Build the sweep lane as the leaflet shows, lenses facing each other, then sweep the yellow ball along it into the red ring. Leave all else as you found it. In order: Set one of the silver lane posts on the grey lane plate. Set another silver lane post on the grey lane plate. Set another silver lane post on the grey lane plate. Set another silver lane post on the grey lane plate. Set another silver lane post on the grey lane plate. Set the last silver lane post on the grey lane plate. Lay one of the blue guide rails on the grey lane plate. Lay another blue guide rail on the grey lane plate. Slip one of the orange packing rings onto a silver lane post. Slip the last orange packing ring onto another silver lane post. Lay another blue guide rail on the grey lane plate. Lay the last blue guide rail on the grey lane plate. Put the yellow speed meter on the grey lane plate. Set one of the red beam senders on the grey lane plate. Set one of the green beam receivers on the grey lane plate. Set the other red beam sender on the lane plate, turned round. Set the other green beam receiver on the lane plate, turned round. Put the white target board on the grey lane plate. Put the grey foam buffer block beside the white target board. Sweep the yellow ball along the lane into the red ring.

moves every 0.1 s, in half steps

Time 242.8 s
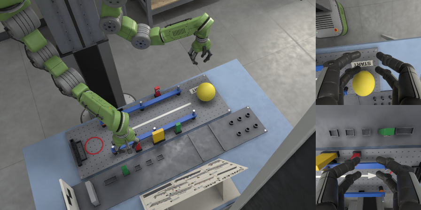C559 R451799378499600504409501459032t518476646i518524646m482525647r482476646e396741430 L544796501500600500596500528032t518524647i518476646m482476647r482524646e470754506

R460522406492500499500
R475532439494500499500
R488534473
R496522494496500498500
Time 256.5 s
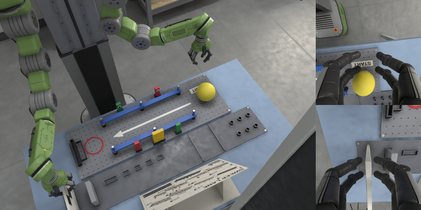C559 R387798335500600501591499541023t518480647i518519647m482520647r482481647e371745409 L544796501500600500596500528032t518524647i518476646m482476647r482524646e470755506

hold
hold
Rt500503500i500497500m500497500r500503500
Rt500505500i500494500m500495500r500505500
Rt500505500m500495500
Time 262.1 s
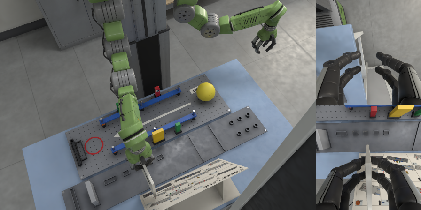C559 R472766349500600500591500542003t518490646i518509646m482510646r482490646e457730420 L629796516500600500596500528032t518524647i518476646m482476647r482524646e555755521

hold
hold
R477500512
R455504524e478502525 Le501502498
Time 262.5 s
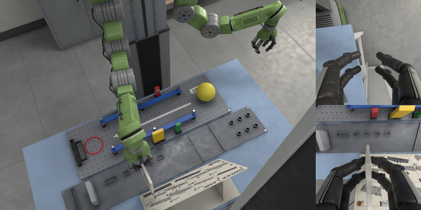C559 R469767351501600500591499542003t518490646i518509646m482510646r482490646e456730421 L629796516500600500596500528032t518524647i518476646m482476647r482524646e555755521

R429510539
R408512549
R397516555
R395514556
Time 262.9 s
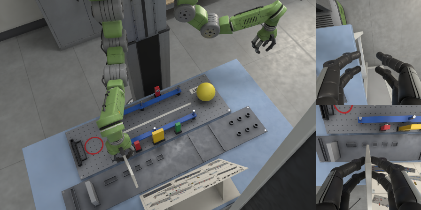C559 R450770360501600499591499542003t518490646i518509646m482510646r482490646e448734432 L629796516500600500596500528032t518524647i518476646m482476647r482524646e555755521

R392516557
R393516556t500524486m500465476
R393516556
R393516556
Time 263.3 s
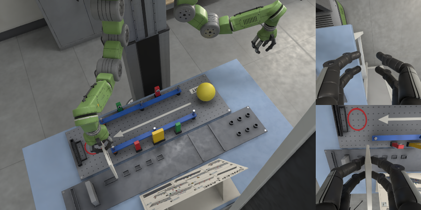C559 R430773371501600500591499542003t518490646i518509646m482510646r482490646e439737443 L629796516500600500596500528032t518524647i518476646m482476647r482524646e555755521

R393516556
R393516556
R392516557
R392518557
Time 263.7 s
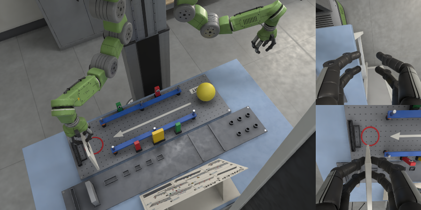C559 R404777384501600500591499542003t518490646i518509646m482510646r482490646e433739450 L629796516500600500596500528032t518524647i518476646m482476647r482524646e556755521

R393520556501502503500
R398524554
R408530549
R422536542
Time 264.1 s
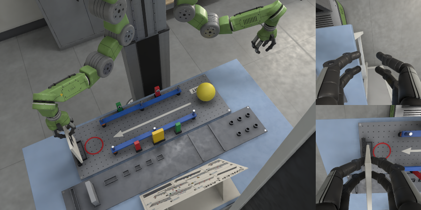C559 R384783394501600500591499541003t518490646i518509646m482510646r482490646e426742454 L629796516500600500596500528032t518524647i518476646m482476647r482524646e556755520

R451540527
R479538513
R494522504
hold
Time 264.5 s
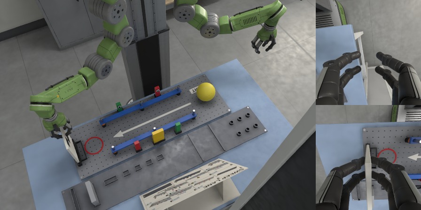C559 R379790396501600500591499541003t518490646i518509646m482510646r482490646e425745455 L629796516500600500596500528032t518524647i518476646m482476647r482524646e556755520

hold
R501498503
hold
Rt500524487i500464477r500535476
R501500503
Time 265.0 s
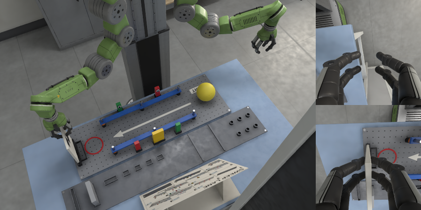C559 R379790396500600500591500541003t518490646i518509646m482510646r482490646e425746455 L629796516500600500596500528032t518524647i518476646m482476647r482524646e556755520

R503500503
hold
hold
hold
R500500500
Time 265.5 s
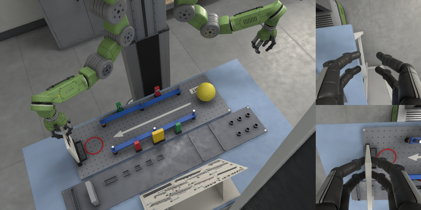C559 R379790397500600500591500541003t518490646i518509646m482510646r482490646e425746456 L629796516500600500596500528032t518524647i518476646m482476647r482524646e556755520

R502502496
R502504496
R500504500
R499504502
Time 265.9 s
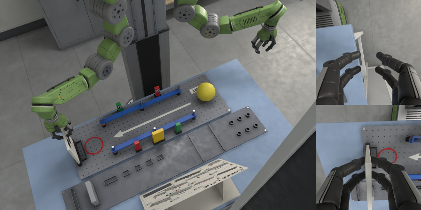C559 R380791396500600500591500541003t518490646i518509646m482510646r482490646e425746455 L629796516500600500596500528032t518524647i518476646m482476647r482524646e556755520

R499504502
R499506502
R499508502
R501508503
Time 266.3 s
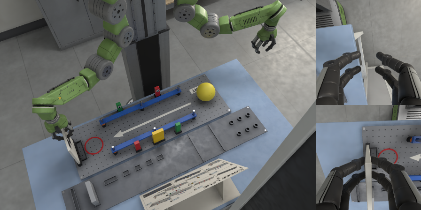C559 R380793396500600500591500541003t518490646i518509646m482510646r482490646e425747455 L629796516500600500596500528032t518524647i518476646m482476647r482524646e556755520

R501510503
R501510503
R499510502
R499508502
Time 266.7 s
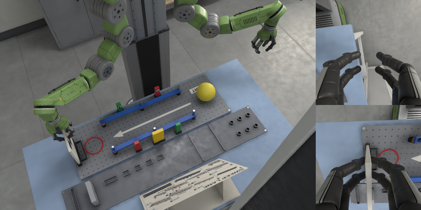C559 R380796396500600500591500541003t518490646i518509646m482510646r482490646e425748456 L629796516500600500596500528032t518524647i518476646m482476647r482524646e556755520

R499510502
R499508502
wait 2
R501500503t500521489i500468481m500469481r500531481
Rt500509497i500486494m500486494r500514494
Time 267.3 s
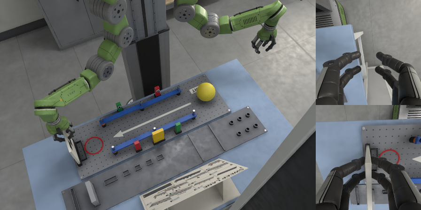C559 R380797396500600500591500541003t518490646i518509646m482510646r482490646e425749456 L629796516500600500596500528032t518524647i518476646m482476647r482524646e556755520

Rt500499500i500500501m500500501r500500501
Ri500501500m500501500r500499500
Rt500499499i500501499m500501499r500499499
Rt500499499i500502499m500502499r500499499
